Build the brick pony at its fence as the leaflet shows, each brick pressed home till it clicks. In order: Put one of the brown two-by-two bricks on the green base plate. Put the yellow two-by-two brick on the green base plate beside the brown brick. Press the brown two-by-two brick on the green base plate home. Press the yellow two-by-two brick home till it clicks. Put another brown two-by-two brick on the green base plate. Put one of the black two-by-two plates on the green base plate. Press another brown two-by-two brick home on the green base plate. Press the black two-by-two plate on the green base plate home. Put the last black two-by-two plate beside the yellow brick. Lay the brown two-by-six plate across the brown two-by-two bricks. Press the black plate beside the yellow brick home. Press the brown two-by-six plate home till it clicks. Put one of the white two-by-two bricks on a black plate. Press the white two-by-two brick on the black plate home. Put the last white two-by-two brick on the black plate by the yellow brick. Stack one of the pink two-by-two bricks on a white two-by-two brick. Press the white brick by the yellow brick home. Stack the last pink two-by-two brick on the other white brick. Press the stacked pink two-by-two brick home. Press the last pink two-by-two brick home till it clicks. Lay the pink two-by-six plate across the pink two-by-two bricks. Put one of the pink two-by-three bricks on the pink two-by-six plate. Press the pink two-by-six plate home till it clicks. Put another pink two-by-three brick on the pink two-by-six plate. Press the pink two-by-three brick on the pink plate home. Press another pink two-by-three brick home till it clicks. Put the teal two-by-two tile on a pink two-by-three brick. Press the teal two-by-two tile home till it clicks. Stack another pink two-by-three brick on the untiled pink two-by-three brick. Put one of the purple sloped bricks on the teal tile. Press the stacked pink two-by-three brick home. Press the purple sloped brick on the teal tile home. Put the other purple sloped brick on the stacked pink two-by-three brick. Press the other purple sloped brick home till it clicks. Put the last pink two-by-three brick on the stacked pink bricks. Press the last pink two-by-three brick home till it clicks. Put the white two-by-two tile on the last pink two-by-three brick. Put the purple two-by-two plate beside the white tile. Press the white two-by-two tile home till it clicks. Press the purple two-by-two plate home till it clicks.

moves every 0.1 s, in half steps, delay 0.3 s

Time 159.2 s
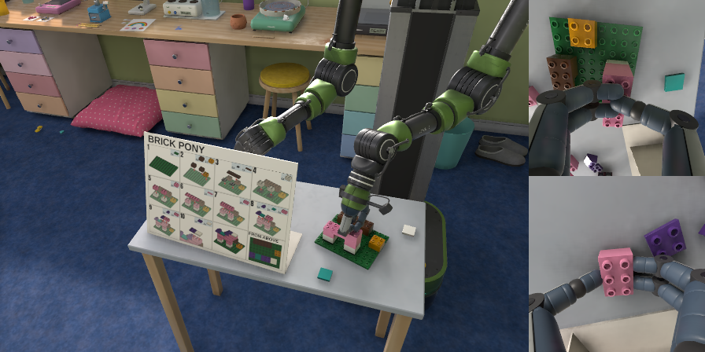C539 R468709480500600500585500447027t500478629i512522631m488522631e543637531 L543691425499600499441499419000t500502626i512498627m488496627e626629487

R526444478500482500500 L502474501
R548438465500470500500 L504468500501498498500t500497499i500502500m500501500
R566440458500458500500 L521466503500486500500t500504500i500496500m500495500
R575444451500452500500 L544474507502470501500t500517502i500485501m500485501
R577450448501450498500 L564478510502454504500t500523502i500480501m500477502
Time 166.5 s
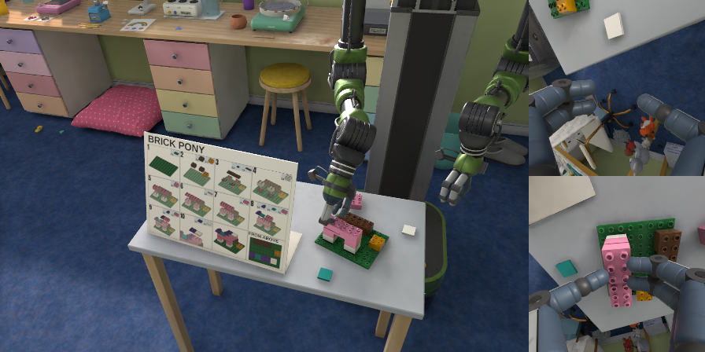C539 R534688432500600500559500581016t500484630i512518631m488517631e553637532 L610687442466582454557557558043t500531629i512471631m488471631e672636526

Rt500505500i500495500m500495500 L482498515533444524500
R501500503t500505500i500495500m500495500 L480498514535444520500
R501502503t500504500i500495500m500495500 L479498516538442518500
R501504503i500495500m500495500 L478498515541442513500
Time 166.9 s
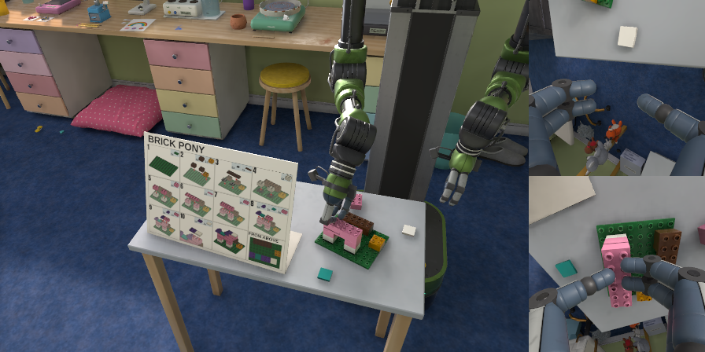C539 R534688432500600500559500581004t500490630i512512631m488511631e553637532 L607687444467583454525554581043t500531629i512471631m488471631e671636526

R501512503t500502499i500498499m500498499 L477498516544444507500
R501518503t500505497i500497498m500497498 L474498517546446501500
R500524504t500506496i500496497m500496497 L472498516544452496500
R500530507t500505497m500496498 L472498516542458492500
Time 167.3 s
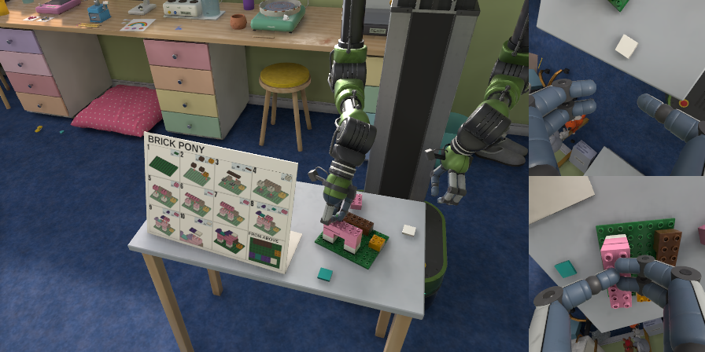C539 R534689432500600500559500581000t500494630i512506631m488505631e553637532 L604687447474589464490535593043t500531629i512471631m488471631e668637523

R501536510 L476498514534466490500
R501538510 L481498512525474489500
Ri500498501 L487498506514484492500
L494500503
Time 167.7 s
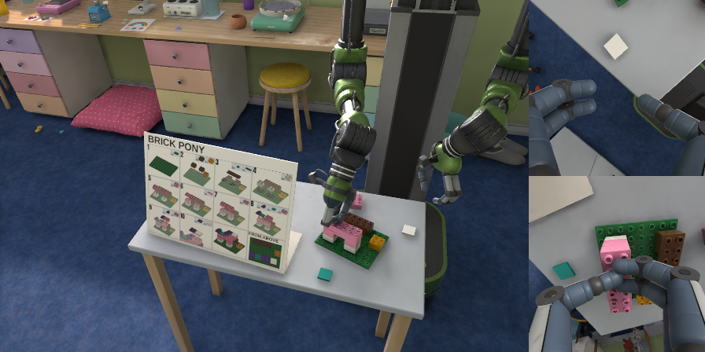C539 R534691432500600499559501581000t500498627i512504628m488504628e553637533 L599687450484597481464512593043t500531629i512471631m488471631e663637516

R499534509
hold
hold
hold
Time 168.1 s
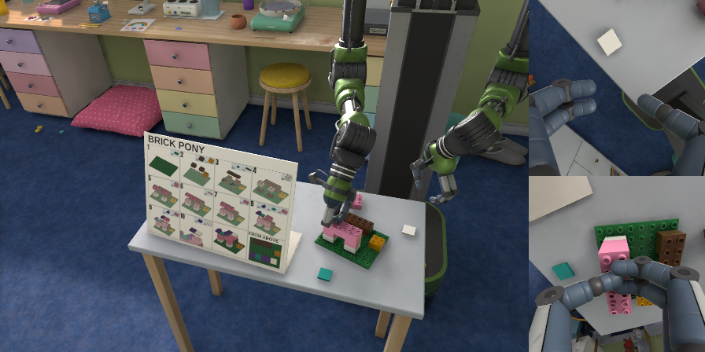C539 R534691432499600498559502581000t500498626i512503626m488503626e553637533 L598687451489599488456506590043t500531629i512471631m488471631e661638512

L498500496
L496502495
hold
L496500495
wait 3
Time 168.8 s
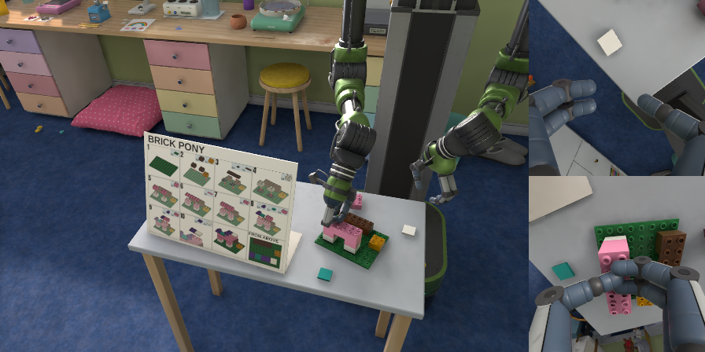C539 R534691432499600498559502581000t500498625i512503626m488503626e553637533 L598687451489599488456506590043t500531629i512471631m488471631e661638512

R498508503
R498484499
R498472499
R499466495500502500500t500503499i500499501
R494472483497510501500t500496501i500505501m500504501
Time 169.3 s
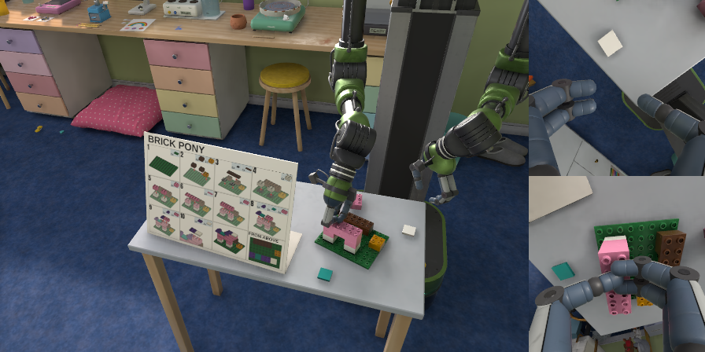C539 R534691433500600499559501581000t500498626i512503626m488502626e553638533 L597687451489599488456506590043t500531629i512471631m488471631e660638511

R490484466497522501500t500483502i500515502m500515502
R483494446498532503500t500477502i500520501m500519501
R477496429498540503500t500478501i500520501m500520501
R475498420498544503500t500486500m500514500 L500502500
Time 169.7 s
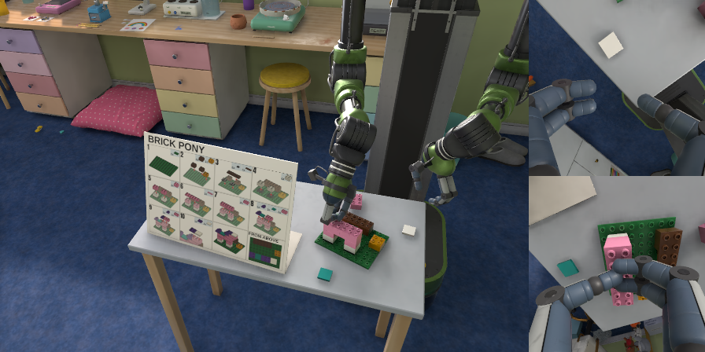C539 R533687431500600499560501580000t500497628i512505629m488504629e553637532 L597687450490599488456506590043t500531629i512471631m488471631e660638511

R474500418496546502500i500507500
R475510420495544504500
R476520426497542505500m500502500
R480536442498534503500
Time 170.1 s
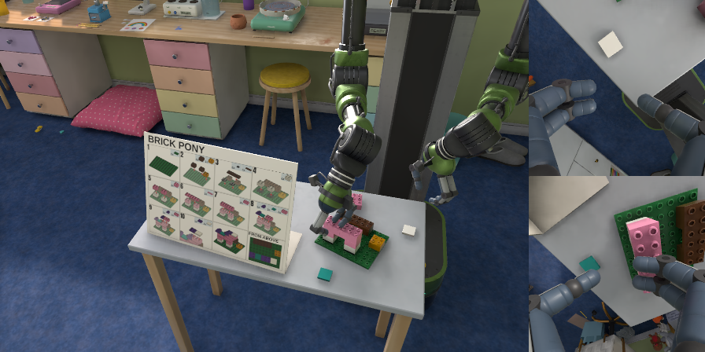C539 R530687420498600499575502566037t500472630i512526631m488525631e552635519 L597687450489599488456506590043t500531629i512471631m488471631e661638511

R486548460498524503500
R493550477
R496544491499506502500
R499528497
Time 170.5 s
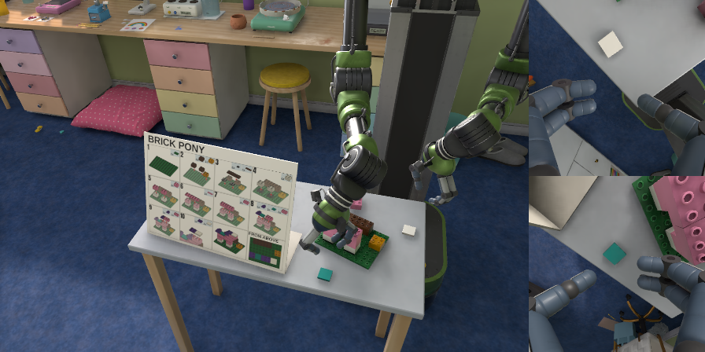C539 R526690408496600498589504545043t500469630i512529631m488529631e550630503 L597687451489599488456506590043t500531629i512471631m488471631e661638512

R501516503
hold
hold
hold
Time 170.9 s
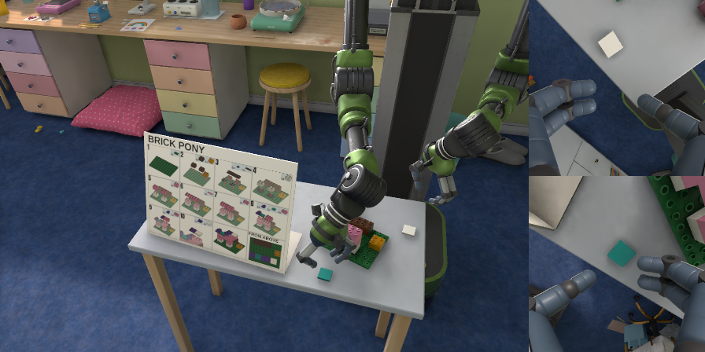C539 R525697405495600498591505540043t500469630i512529631m488529631e550627498 L597687450489599488456506590043t500531629i512471631m488471631e661638512

hold
R502510501
R502522501
R502534501500498500500
R502540501
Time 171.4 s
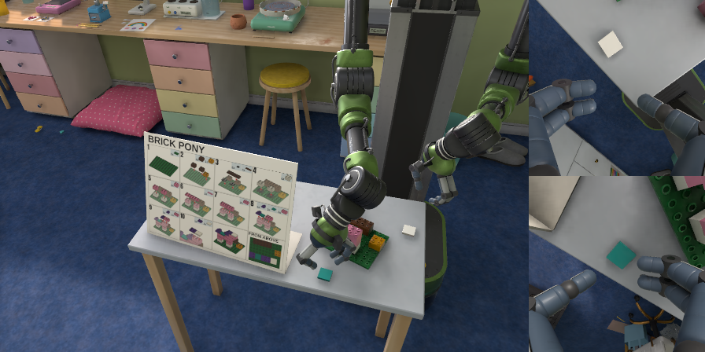C539 R525698405495600498591506540043t500469630i512529631m488529631e550627498 L597687450489599488456506590043t500531629i512471631m488471631e661638512

R502540501
R500536500t500504500i500496500m500496500
R499528502t500505500i500495500m500495500
R499522502t500505500i500495500m500495500
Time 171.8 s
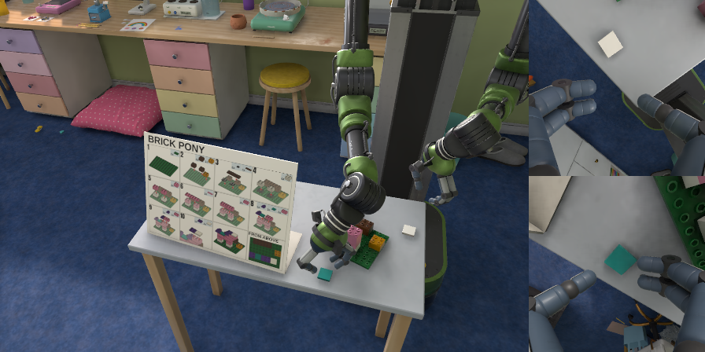C539 R525703405495600498591505541043t500469630i512529631m488529631e550626496 L597687450489599488456506590043t500531629i512471631m488471631e661638512

Rt500505500i500495500m500495500
R502506501t500505500i500495500m500495500
Rt500505500i500495500m500495500
Rt500501499i500499499m500499499
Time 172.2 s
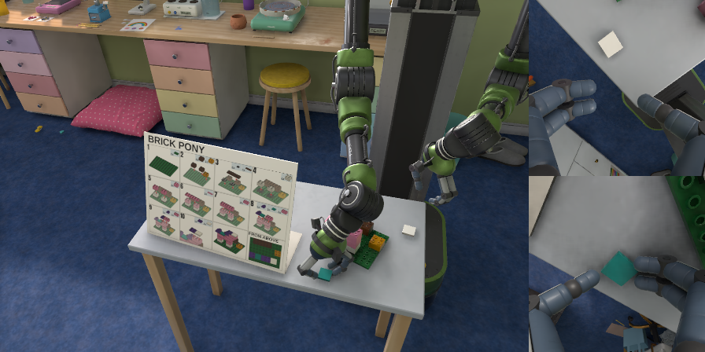C539 R525709404495600498591505541034t500474630i512525631m488525631e550625494 L597687450489599488456506590043t500531629i512471631m488471631e661638512

Rt500503497i500498498m500498498
Rt500503498
Rt500504499i500497499m500497499
Rt500504499i500496499
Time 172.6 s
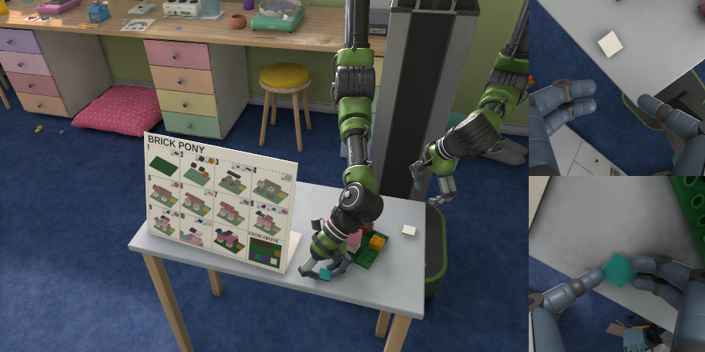C539 R525710404495600498591506541029t500476630i512522631m488522631e550625494 L597687451489599488456506590043t500531629i512471631m488471631e661638512

hold
Rt500504499i500495499m500496499
hold
Rt500505498i500494498m500495498
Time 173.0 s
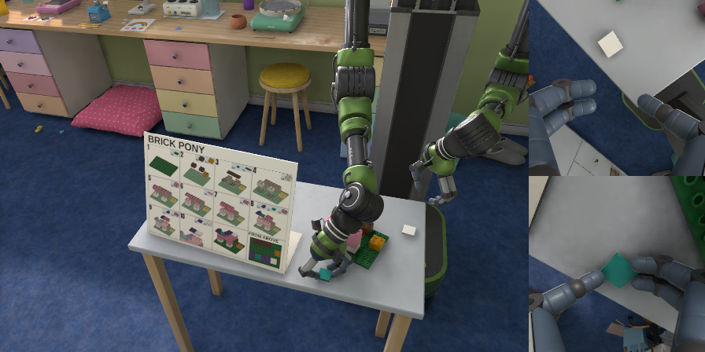C539 R525710404495600498591506541027t500478628i512522630m488522630e550625494 L597687451489599488456506590043t500531629i512471631m488471631e661638512

R500490504
R500470504
R504444514500504500500
R511418529500508500500
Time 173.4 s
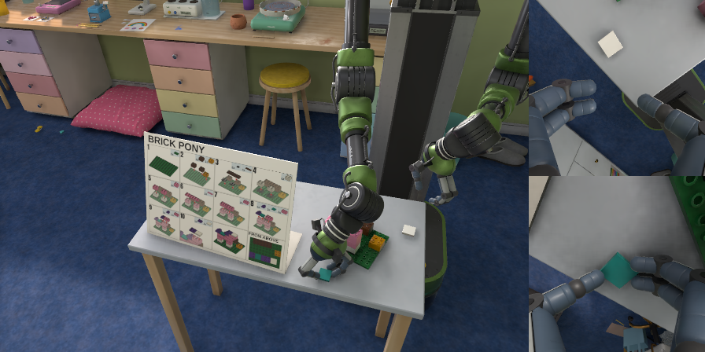C539 R525710404495600498591506541027t500478628i512522631m488522631e550625494 L597687451489599488456506590043t500531629i512471631m488471631e661638512

R518404548502512501500
R524398562503516502500
R528406574504520500500
R531422585504522500500
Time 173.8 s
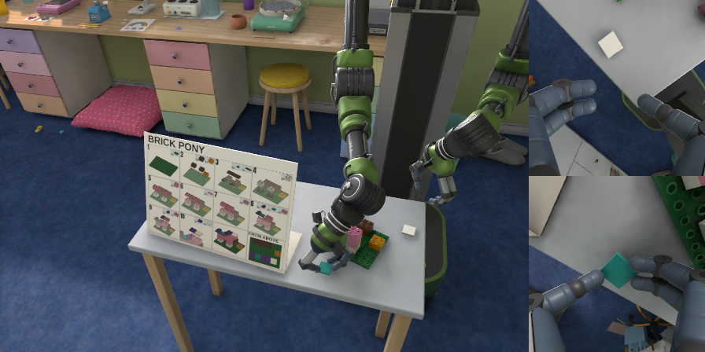C539 R525702406495600498592506539027t500478628i512522631m488522630e551628498 L597687450489599488456506590043t500531629i512471631m488471631e661638512

R534446589506524501500
R533474586506524501500
R526502571506520501500
R517522547503514502500
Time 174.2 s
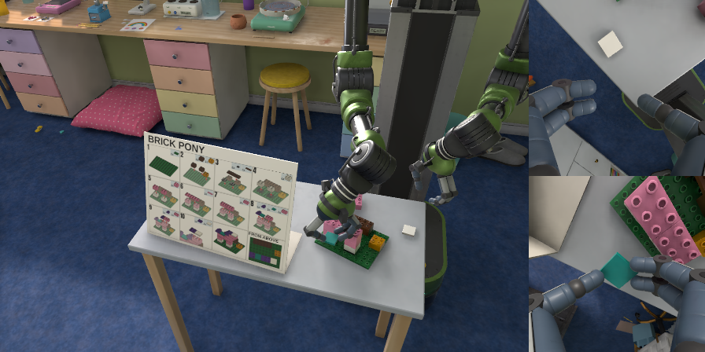C539 R530686417494600499595506529027t500478628i512522631m488522630e553632509 L597687451489599488456506590043t500531629i512471631m488471631e661638512

R508528526
R505520512
hold
hold
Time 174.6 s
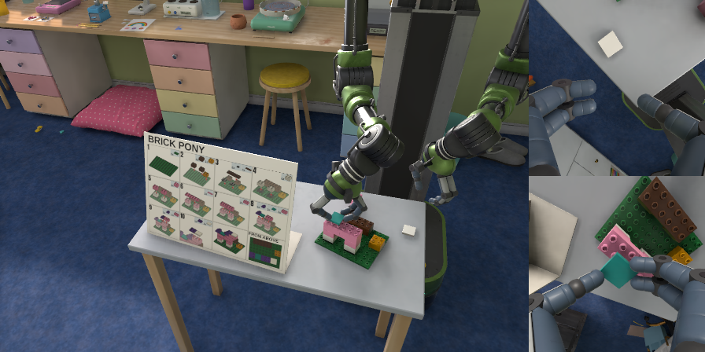C539 R534685430493600502598506518027t500478628i512522631m488522630e554635518 L597687451489599488456506590043t500531629i512471631m488471631e661638512

hold
R503504502498500508500
R503508502498502515500
R503510502498502515500
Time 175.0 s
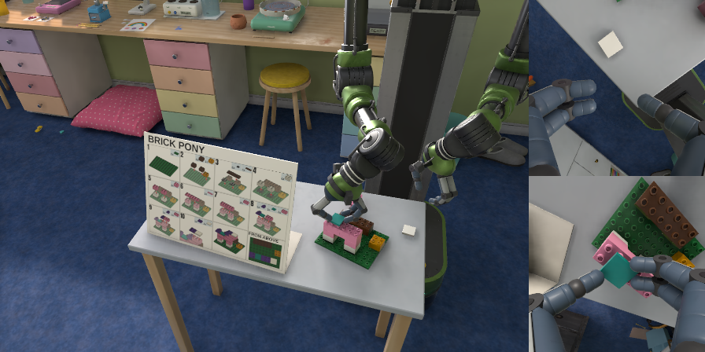C539 R535687431493600503598507517027t500478628i512522631m488522630e554635519 L597687450489599488456506590043t500531629i512471631m488471631e661638512

R502510501
R502510501
R501510503
R501510503
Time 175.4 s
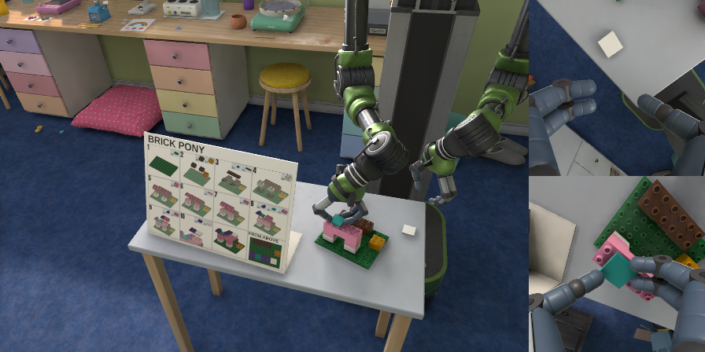C539 R535689431486599502598513516027t500478628i512522631m488522630e555635519 L597687451489599488456506590043t500531629i512471631m488471631e661638512

R499512502
R499512502t500507497i500496498m500497500
R499512502500500500500
hold
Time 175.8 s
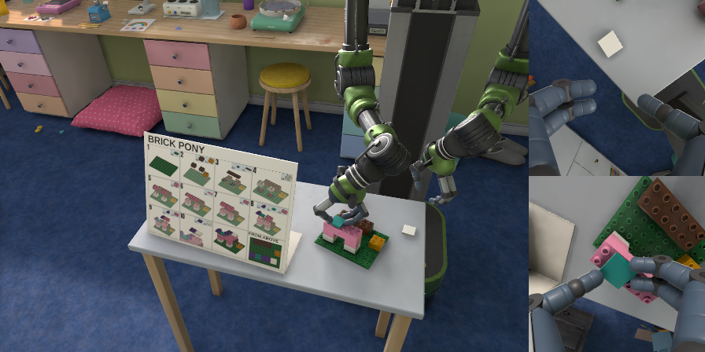C539 R535690431486599502598514516027t500477629i512521630m488521629e555635519 L597687451489599488456506590043t500531629i512471631m488471631e661638512

hold
R500500504499498502500
R500494504496496502500
hold
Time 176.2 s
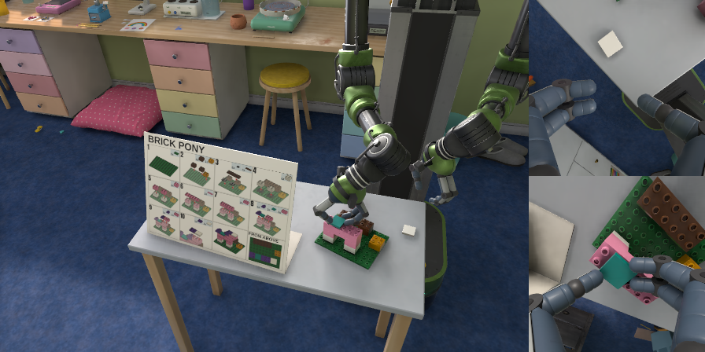C539 R535690431486599501598514516027t500477629i512521629m488521628e555635519 L597687451489599488456506590043t500531629i512471631m488471631e660638511

R501496505
R501500505499500502500
R501502503
hold
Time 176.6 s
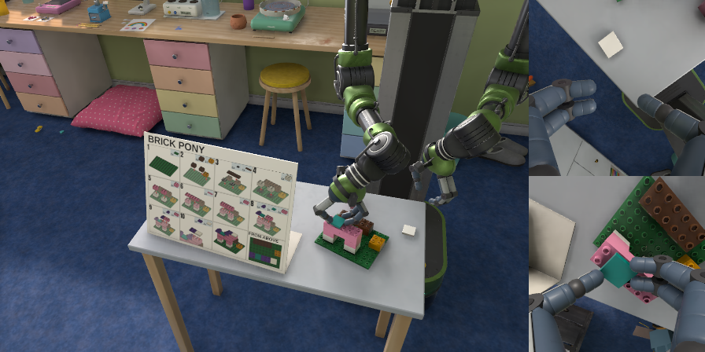C539 R535689431485599500597515518027t500478629i512522630m488521630e555636520 L597687450489599488456506590043t500531629i512471631m488471631e660638511

R500504500
R500508500
R500512500
hold
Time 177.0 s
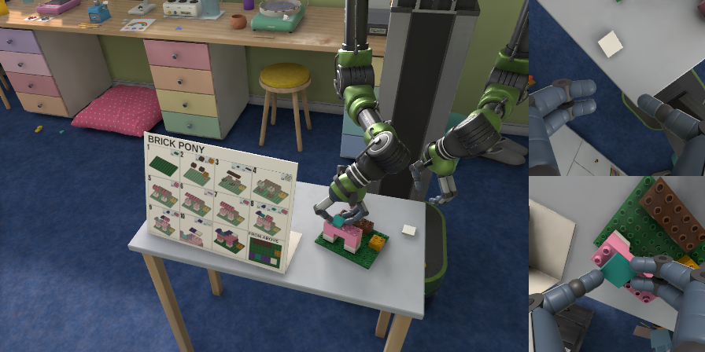C539 R535689431485599499597515518027t500478629i512522630m488521630e555636521 L597687451489599488456506590043t500531629i512471631m488471631e661638512

Rt500507496i500496499m500498501
hold
hold
R499500502501500498500
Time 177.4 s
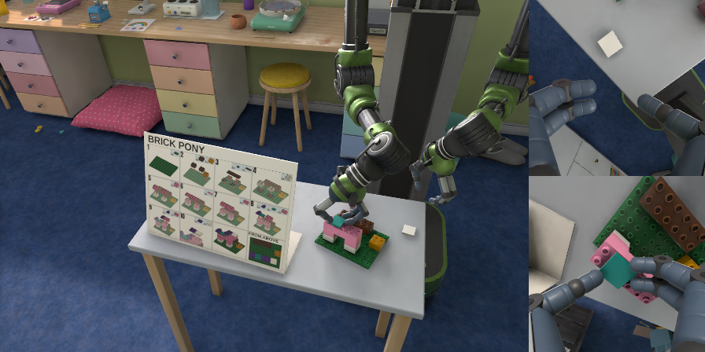C539 R535690431485599499597515518027t500477629i512521629m488521629e555636521 L597687451489599488456506590043t500531629i512471631m488471631e661638511

R499492502502500497500
R499494502
R501498503
R501502503
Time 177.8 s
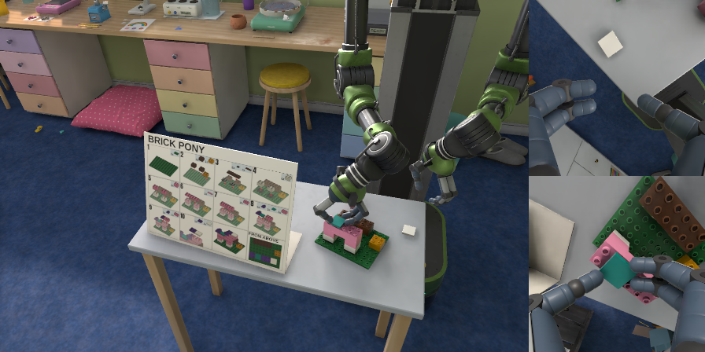C539 R535690431486599499597514518027t500477629i512521630m488521629e555636521 L597687451489599488456506590043t500531629i512471631m488471631e660638511

R500504504
R501504503
hold
R502504501
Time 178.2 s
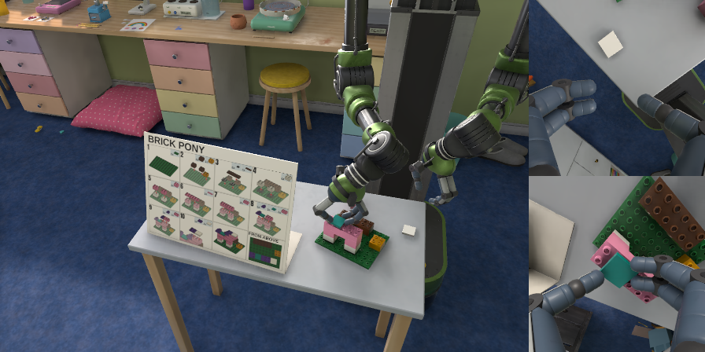C539 R535689431487599500598513518027t500478628i512522631m488522630e555636521 L597687450489599488456506590043t500531629i512471631m488471631e661638512

hold
R502502504
hold
R501504503
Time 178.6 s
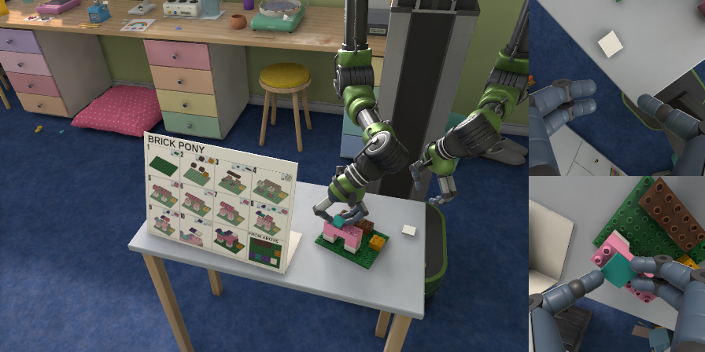C539 R535689431487599500598513518027t500478628i512522631m488522630e555636521 L597687451489599488456506590043t500531629i512471631m488471631e661638512

hold
R499508502
R499512502
hold
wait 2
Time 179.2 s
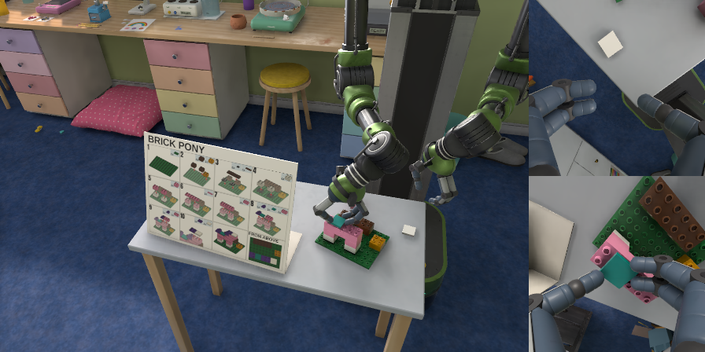C539 R535690431487599500598513518027t500478628i512522630m488522629e555636521 L597687451489599488456506590043t500531629i512471631m488471631e661638511

R499506502t500504498i500497499m500499501
R499502502t500501500i500500501m500500501
R499500502t500498500i500502500m500502500
Rt500497500i500503500m500503500
R501494503
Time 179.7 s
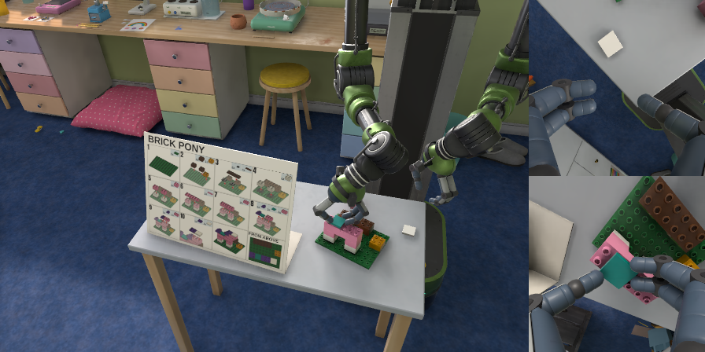C539 R535690431487599499598513518027t500478628i512522630m488522629e555636521 L597687451489599488456506590043t500531629i512471631m488471631e660638511

R501490503500500500500t500503501i500496500m500498502
R501488503500502493500t500503501
R499488502499502486500t500503501
R499490502499504481500t500504501i500501500m500496501
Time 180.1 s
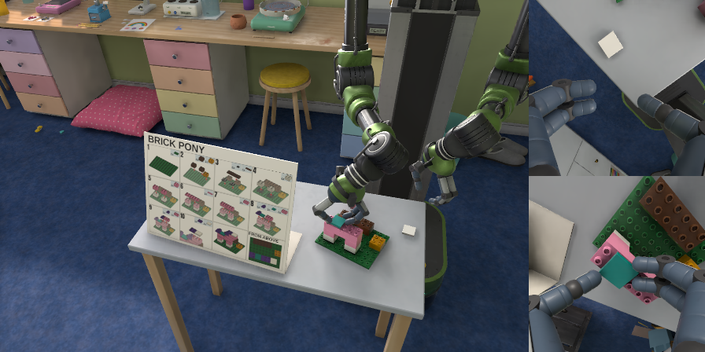C539 R535690431487599500598513518032t500475628i512524630m488524629e555636521 L597687450489599488456506590043t500531629i512471631m488471631e661638511

R499492502500504479500t500504500m500495500
R499496502499504486500t500505500m500501500
Rt500505500
R499498502499500497500t500505500
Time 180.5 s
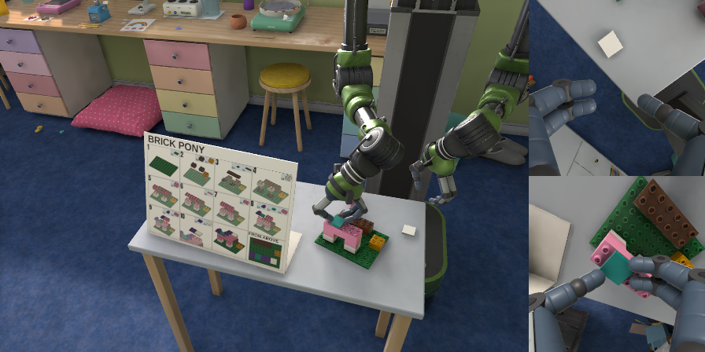C539 R535688431494600500599506516023t500480629i512521630m488520631e554636521 L597687451489599488456506590043t500531629i512471631m488471631e661638512

R501500503t500505500
Rt500505500
Rt500505500
Rt500505500
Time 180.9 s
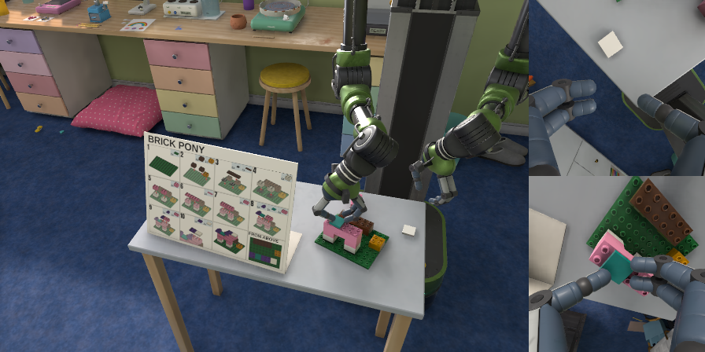C539 R535688431500600500599501515019t500486629i512522630m488521631e553636520 L597687450489599488456506590043t500531629i512471631m488471631e661638512

R499500502t500505500
R499502502t500501500i500498500m500498500
R499504502t500502498i500496499m500496499
R501510503t500501500i500495500m500495500
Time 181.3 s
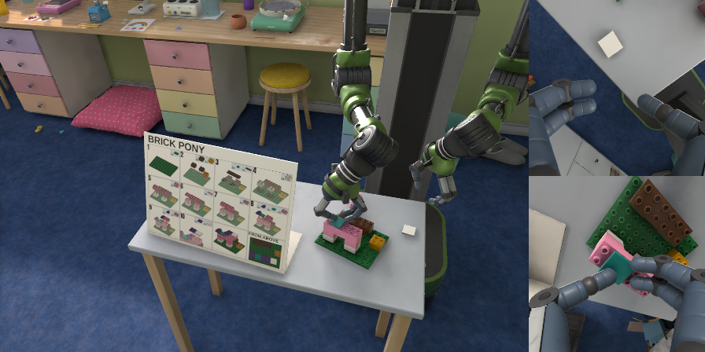C539 R535688431500600500599500515013t500492629i512522630m488521631e553636521 L597687450489599488456506590043t500531629i512471631m488471631e661638512

R501514503i500495500m500495500
R501516503t500501501i500496500m500496500
R501520505i500495500m500495500
R503522506m500496501
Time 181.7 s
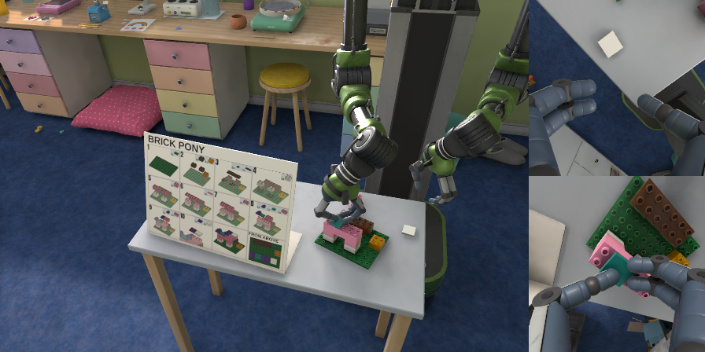C539 R535689431500600500599501515006t500494628i512518630m488517630e553636521 L597687451489599488456506590043t500531629i512471631m488471631e661638512

R503520506i500496501m500496501
Ri500496501m500496501
R500520507i500496501m500496501
R499520506i500496501m500497501
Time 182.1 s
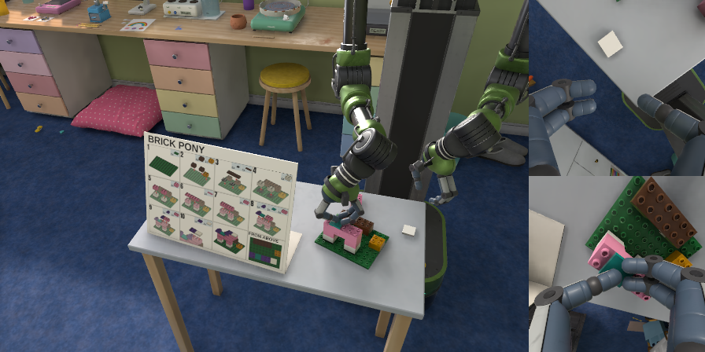C539 R535690431499600499599501515000t500496627i512513630m488512630e553636521 L597687451489599488456506590043t500531629i512471631m488471631e661638511

Rm500497502
Ri500497502m500497502
Ri500497502m500497502
R498510503i500497502 L491500504500494500500
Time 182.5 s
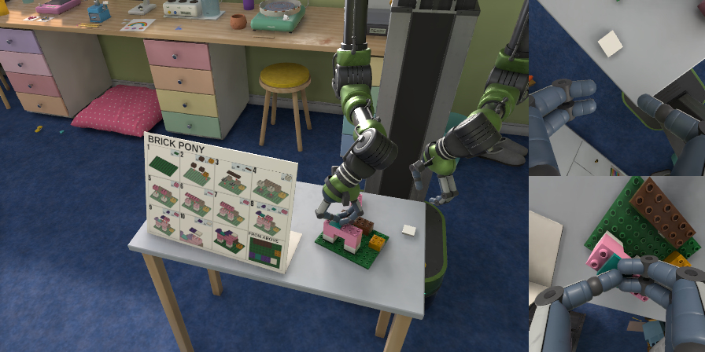C539 R536690431500600499599501516000t500497627i512509629m488507629e553636521 L597687451489599488456506590043t500531629i512471631m488471631e660638511

R499496502t500497502i500502501m500501501 L475502511503484499500
R497484501t500500501i500500501m500499500 L451504520505472496500
R497476501t500503499i500498499m500497499 L429506530507460495500
R485468510t500501499i500500499m500499499 L417508539507450495500
R462468526t500489502i500509501m500510501 L410508543508444498500
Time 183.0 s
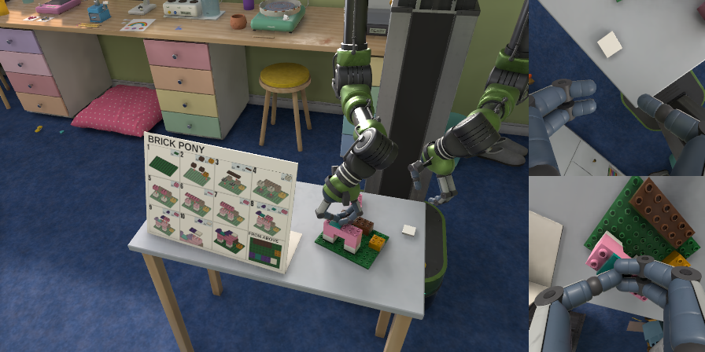C539 R536690431500600499599500516000t500496627i512506630m488505630e553636521 L596687451490599488453506588043t500531629i512471631m488471631e661638511

R433468544t500478502i500518501m500521501 L408510543508440498500
R407468557t500475502i500520501m500520501 L405510544510440499500
R390470565t500483500i500515500m500516500 L403512543510440499500
R384474569 L404512541511440502500
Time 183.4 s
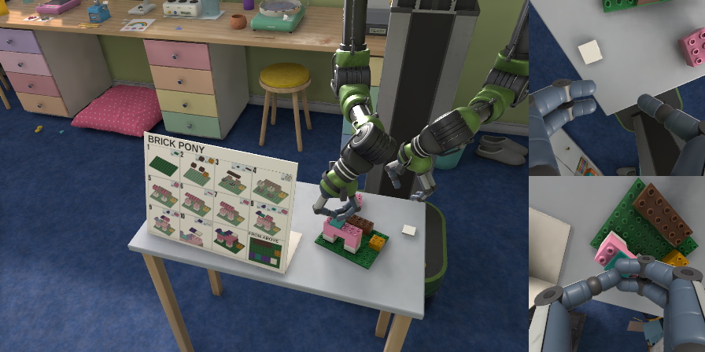C539 R533686433500600500599500515000t500494628i512508630m488507630e553636522 L583689456496599490432505573043t500531629i512471631m488471631e659638509

R381484572i500504500 L410516540511444502500
R380494574 L419518536508448502500
R381508572 L436526530506460501500
R384520571 L460536521503474502500
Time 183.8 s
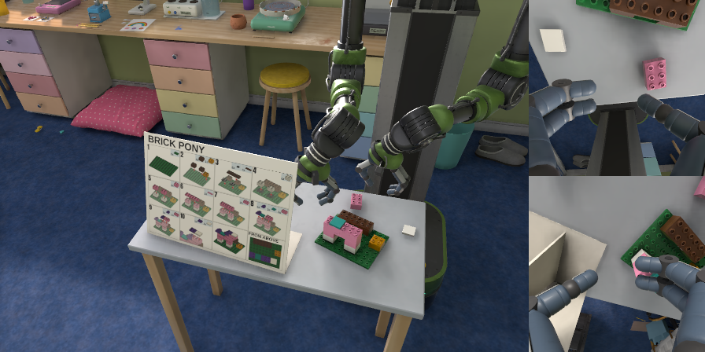C539 R516681442500600499599500515041t500470630i512528631m488528631e551637529 L567691463501600496411503546043t500531629i512471631m488471631e654638506

R392528566 L480536511502486504500
R402530561 L493524505501494503500
R419528552
R435522541 L502502501
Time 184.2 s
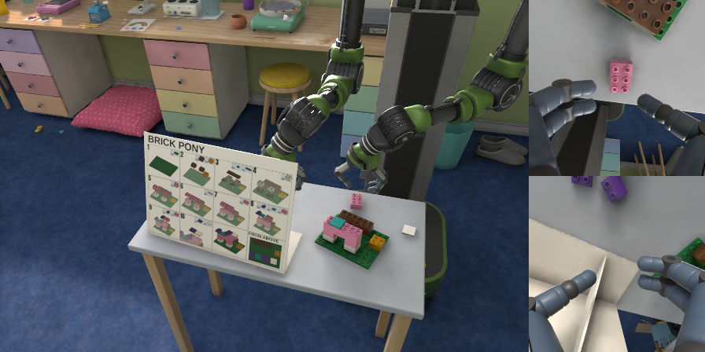C539 R496681454501600500599500515043t500469629i512529631m488530631e550638534 L556695469501600500403501522043t500531629i512471631m488471631e649637504

R456516528
R477508516
hold
hold
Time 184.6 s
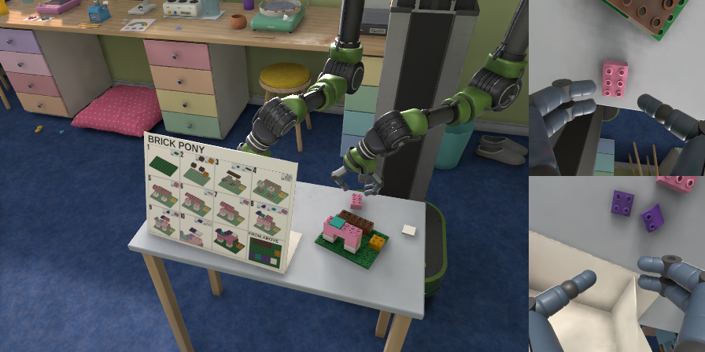C539 R481686463500600500599500516043t500469629i512529631m488530631e549638535 L554698469500600501402500520043t500531629i512471631m488471631e648637504

R502498501
hold
hold
hold
L503498502
